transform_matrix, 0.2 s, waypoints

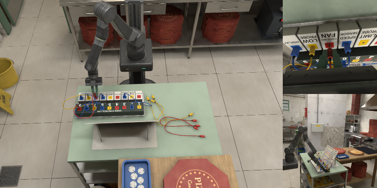R 440 -293 81, 53 0 -85, -1 100 0, 13. Base. Camera 1490 17 1536, -58 1 -81, 3 100 -1
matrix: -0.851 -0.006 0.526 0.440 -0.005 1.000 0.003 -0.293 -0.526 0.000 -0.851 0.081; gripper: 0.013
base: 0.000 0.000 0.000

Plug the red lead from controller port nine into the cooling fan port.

matrix: -0.850 -0.005 0.527 0.440 -0.004 1.000 0.003 -0.293 -0.527 0.000 -0.850 0.077; gripper: 0.000
